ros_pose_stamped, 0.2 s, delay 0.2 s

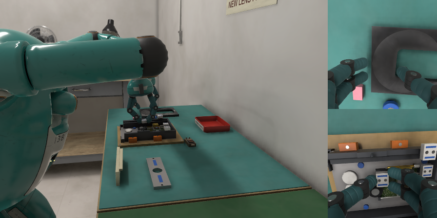R 392 128 52, 9 1 -100, 99 9 9, 14, tips 0 -16 145, 12 16 147, -12 15 146. L 403 368 43, -4 0 -100, 100 7 -4, 41, tips 0 30 145, 12 -29 146, -12 -29 147. Base. Camera 372 -767 324, 10 96 -26, 99 -10 0
right_pose: {position: {x: 0.3917, y: 0.1279, z: 0.0518}, orientation: {x: 0.675, y: 0.736, z: 0.036, w: 0.029}}
right_gripper: {position: 0.0140}
right_thumb: {thumb_x: 0.0000, thumb_y: -0.0157, thumb_z: 0.1454}
right_index: {index_x: 0.0115, index_y: 0.0157, index_z: 0.1465}
right_middle: {middle_x: -0.0115, middle_y: 0.0151, middle_z: 0.1459}
left_pose: {position: {x: 0.4026, y: 0.3680, z: 0.0428}, orientation: {x: -0.681, y: -0.732, z: 0.012, w: 0.015}}
left_gripper: {position: 0.0414}
left_thumb: {thumb_x: 0.0000, thumb_y: 0.0298, thumb_z: 0.1454}
left_index: {index_x: 0.0115, index_y: -0.0286, index_z: 0.1465}
left_middle: {middle_x: -0.0115, middle_y: -0.0288, middle_z: 0.1465}
base: {forward: 0.0000, left: 0.0000, turn_left: 0.000}

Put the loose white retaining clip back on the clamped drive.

right_pose: {position: {x: 0.3915, y: 0.1281, z: 0.0385}, orientation: {x: 0.670, y: 0.741, z: 0.037, w: 0.012}}
right_gripper: {position: 0.0000}
right_thumb: {thumb_x: 0.0000, thumb_y: -0.0093, thumb_z: 0.1430}
right_index: {index_x: 0.0115, index_y: 0.0117, index_z: 0.1453}
right_middle: {middle_x: -0.0115, middle_y: 0.0111, middle_z: 0.1449}
left_pose: {position: {x: 0.4027, y: 0.3679, z: 0.0430}, orientation: {x: -0.681, y: -0.732, z: 0.012, w: 0.015}}
left_gripper: {position: 0.0557}
left_thumb: {thumb_x: 0.0000, thumb_y: 0.0373, thumb_z: 0.1452}
left_index: {index_x: 0.0115, index_y: -0.0363, index_z: 0.1464}
left_middle: {middle_x: -0.0115, middle_y: -0.0356, middle_z: 0.1464}
